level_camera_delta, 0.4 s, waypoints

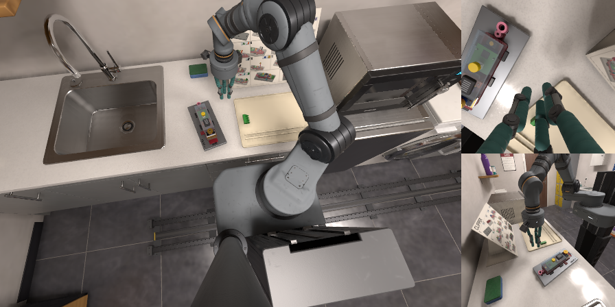R -25 657 537, -1 100 1, -12 -1 99, 22. Base. Camera 766, 0 93 36, 100 0 0

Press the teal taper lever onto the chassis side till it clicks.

R642506500499539499500 B500500500
